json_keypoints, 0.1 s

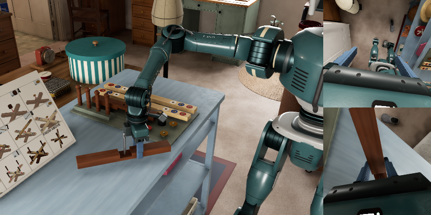R 453 -462 908, 0 0 -100, 59 81 0, 39. L 316 157 1264, 0 0 -100, 0 -100 0, 110. Base. Camera 1158 112 1604, -72 -49 -50, -57 82 2
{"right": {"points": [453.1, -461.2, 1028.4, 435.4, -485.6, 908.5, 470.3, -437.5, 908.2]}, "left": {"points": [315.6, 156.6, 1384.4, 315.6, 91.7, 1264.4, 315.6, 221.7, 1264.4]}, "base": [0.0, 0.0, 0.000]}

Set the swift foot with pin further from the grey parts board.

{"right": {"points": [446.5, -460.6, 1026.4, 429.3, -479.1, 906.4, 463.1, -442.8, 906.3]}, "left": {"points": [315.5, 156.9, 1384.3, 315.5, 91.9, 1264.3, 315.5, 221.9, 1264.3]}, "base": [0.2, -0.2, -0.001]}
